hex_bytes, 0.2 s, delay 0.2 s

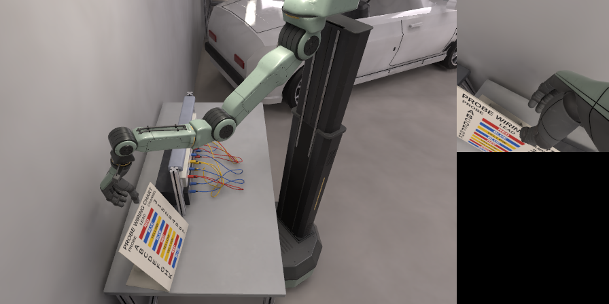R -364 831 642, 33 94 -8, -93 34 13, 42, tips 20 26 149, 27 87 150, 5 86 150, -16 87 145. Base. Camera 1977, -1 68 73, 100 1 0

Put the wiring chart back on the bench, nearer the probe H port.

80E7F1844800800800A27800800800800800800800800800800800800800800800
